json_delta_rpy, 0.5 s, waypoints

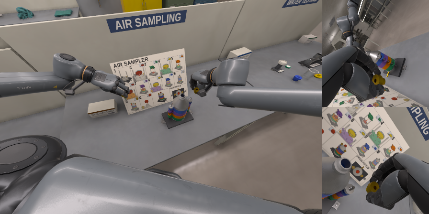R 524 -81 209, 18 -12 -98, 80 60 8, 18, tips 17 27 124, 25 63 125, 6 61 124, -14 43 56. L 425 260 208, 30 -34 -89, 13 94 -31, 18, tips 17 -28 124, 25 -64 124, 6 -61 125, -14 -43 56. Base. Camera 121 15 586, 57 12 -81, 20 -98 0

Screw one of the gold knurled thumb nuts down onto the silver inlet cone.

{"right": {"position": {"x": -18.3, "y": 18.1, "z": -7.4}, "rotation": {"roll": -0.2, "pitch": 4.7, "yaw": -2.9}, "grip": 0.04, "thumb": {"thumb_x": 0.3, "thumb_y": 10.1, "thumb_z": -2.8}, "index": {"index_x": -1.0, "index_y": -7.0, "index_z": -2.0}, "middle": {"middle_x": 0.0, "middle_y": -3.8, "middle_z": -1.7}, "ring": {"ring_x": 0.1, "ring_y": 0.0, "ring_z": -0.1}}, "left": {"position": {"x": -0.1, "y": -0.3, "z": 0.3}, "grip": 0.04, "thumb": {"thumb_x": 0.5, "thumb_y": -10.8, "thumb_z": -2.8}, "index": {"index_x": 0.0, "index_y": 4.9, "index_z": -1.6}, "middle": {"middle_x": 0.0, "middle_y": 5.8, "middle_z": -2.2}, "ring": {"ring_x": 0.1, "ring_y": -0.1, "ring_z": 0.0}}}
